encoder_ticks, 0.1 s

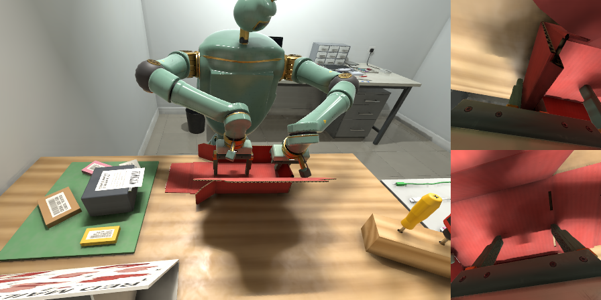R joints 114 20 -109 93 123 -88 97, 537 -73 15, 0 0 -100, -3 -100 0, 100. L joints 110 17 -107 71 153 -112 85, 532 103 25, -39 2 -92, -4 -100 0, 14. Torso joints 189. Base. Camera 1063 -170 498, -80 11 -59, 9 99 5
3344,2279,809,3103,3445,1050,3157,100,3297,2240,831,2861,3787,776,3015,14,189,0,0,2048

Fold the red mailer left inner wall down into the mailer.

3330,2281,809,3098,3438,1059,3146,100,3277,2229,823,2832,3792,767,3004,14,187,0,0,2048
